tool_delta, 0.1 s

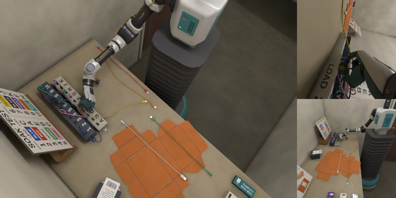R -259 1161 427, -57 42 -70, 72 -15 -68, 0, tips 18 40 106, 24 54 108, 6 45 63, -10 43 55, -22 42 51. Base. Camera 2041, 10 91 40, 99 -11 0

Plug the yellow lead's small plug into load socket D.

R512495501501501499500t501507496i497492495m500499501r500500500l500500500 B500500500
